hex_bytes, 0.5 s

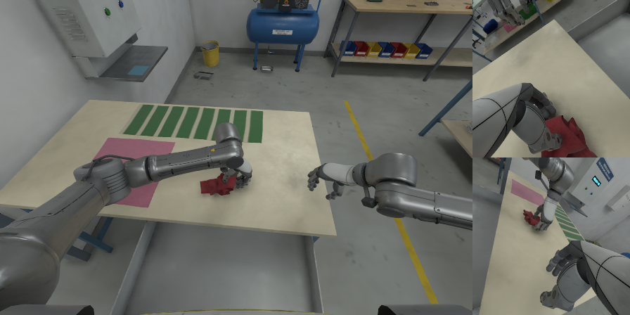R 284 583 333, -1 100 0, -72 -1 70, 40, tips 14 22 135, 25 79 135, 7 78 135, -11 79 131. L -16 658 414, -43 90 -2, -90 -43 -5, 40, tips 14 -23 134, 25 -79 135, 7 -79 135, -11 -79 132. Base. Head 0 50. Camera 1507, 0 77 64, 100 0 0

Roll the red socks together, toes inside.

8008008008008008009DB8008008008008008008008008008008008007FB813833816803802C9580F7B080180085E8007FF85C80080186D800800800800800800
